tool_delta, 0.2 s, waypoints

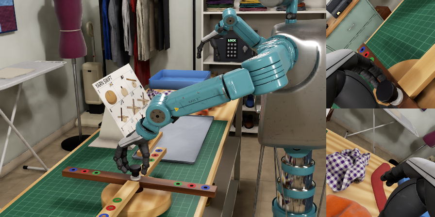R 216 348 1944, 0 100 0, -77 0 63, 96, tips 15 -12 123, 21 106 124, 4 106 125. L -97 511 1048, 3 100 0, 90 -3 -43, 43, tips 16 -18 124, 23 -76 125, 6 -75 125. Base. Camera 624, -1 30 95, 100 3 0

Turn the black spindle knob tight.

R500500500 L501501500502501469501t500500500i500500500m500499500 B500500500
